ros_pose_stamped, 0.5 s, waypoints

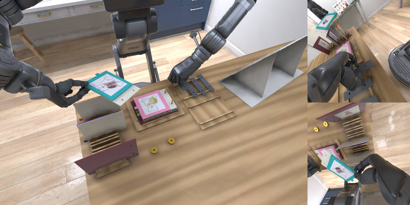R 467 -269 191, -61 71 -35, 23 -27 -94, 0, tips 18 41 124, 25 55 127, 7 54 125, -10 43 56, -21 38 54. L 392 100 27, -5 -3 -100, -10 99 -2, 10, tips 18 -29 107, 18 -63 108, 6 -45 64, -10 -41 58, -21 -41 52. Base. Camera 870 -165 556, -59 18 -79, 30 96 0
right_pose: {position: {x: 0.4675, y: -0.2687, z: 0.1908}, orientation: {x: -0.770, y: -0.286, z: 0.201, w: 0.534}}
right_gripper: {position: 0.0000}
right_thumb: {thumb_x: 0.0175, thumb_y: 0.0407, thumb_z: 0.1239}
right_index: {index_x: 0.0249, index_y: 0.0549, index_z: 0.1268}
right_middle: {middle_x: 0.0070, middle_y: 0.0539, middle_z: 0.1247}
right_ring: {ring_x: -0.0105, ring_y: 0.0431, ring_z: 0.0565}
right_little: {little_x: -0.0210, little_y: 0.0378, little_z: 0.0538}
left_pose: {position: {x: 0.3921, y: 0.1003, z: 0.0271}, orientation: {x: 0.049, y: -0.998, z: 0.013, w: 0.027}}
left_gripper: {position: 0.0102}
left_thumb: {thumb_x: 0.0178, thumb_y: -0.0288, thumb_z: 0.1069}
left_index: {index_x: 0.0176, index_y: -0.0634, index_z: 0.1078}
left_middle: {middle_x: 0.0061, middle_y: -0.0445, middle_z: 0.0642}
left_ring: {ring_x: -0.0103, ring_y: -0.0414, ring_z: 0.0577}
left_little: {little_x: -0.0215, little_y: -0.0408, little_z: 0.0521}
base: {forward: 0.0000, left: 0.0000, turn_left: 0.000}

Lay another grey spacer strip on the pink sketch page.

right_pose: {position: {x: 0.4680, y: -0.2689, z: 0.1905}, orientation: {x: -0.769, y: -0.286, z: 0.201, w: 0.534}}
right_thumb: {thumb_x: 0.0199, thumb_y: 0.0678, thumb_z: 0.1109}
right_index: {index_x: 0.0208, index_y: 0.0404, index_z: 0.1212}
right_middle: {middle_x: 0.0054, middle_y: 0.0436, middle_z: 0.1191}
right_ring: {ring_x: -0.0107, ring_y: 0.0433, ring_z: 0.0560}
right_little: {little_x: -0.0204, little_y: 0.0378, little_z: 0.0543}
left_pose: {position: {x: 0.5132, y: 0.1121, z: 0.0265}, orientation: {x: 0.048, y: -0.998, z: 0.012, w: 0.027}}
left_gripper: {position: 0.0000}
left_thumb: {thumb_x: 0.0181, thumb_y: -0.0310, thumb_z: 0.1048}
left_index: {index_x: 0.0187, index_y: -0.0591, index_z: 0.1058}
left_middle: {middle_x: 0.0061, middle_y: -0.0446, middle_z: 0.0642}
left_ring: {ring_x: -0.0105, ring_y: -0.0416, ring_z: 0.0576}
left_little: {little_x: -0.0207, little_y: -0.0399, little_z: 0.0526}
base: {forward: 0.0002, left: 0.0001, turn_left: 0.001}
